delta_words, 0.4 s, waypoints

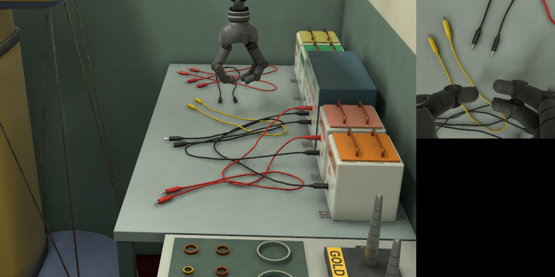R 89 593 1630, 2 100 -7, 95 0 32, 19, tips 0 -22 159, 15 20 160, -15 20 160. Base. Camera 682, 0 43 90, 100 0 0

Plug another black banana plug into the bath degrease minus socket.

R left 7 down 55 away 77 tipnear 1 cw 11 tipleft 4 open 1t500500500i500500500m500501501 B500500500
